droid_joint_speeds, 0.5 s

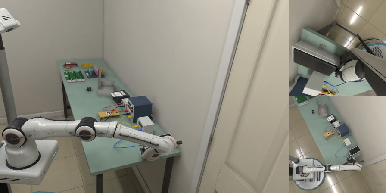R joints 0 75 29 -2 123 30, 741 220 54, -33 94 -12, -11 -16 -98, 0, tips 15 66 175, 22 87 178, 9 64 89, -14 61 80, -31 59 73. Torso joints 459. Base. Camera 654 -966 962, 3 90 -44, 100 1 9

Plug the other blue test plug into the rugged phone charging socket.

[0.00, -0.07, 0.14, 0.05, -0.08, 0.01, 1.00, 0.000, 0.000, 0.000, 0.000, 0.000, 0.000, 0.000, 0.000, 0.000, 0.000, 0.000, 0.000, 0.000, 0.000, 0.000, 0.000, 0.000, 0.000, 0.000]
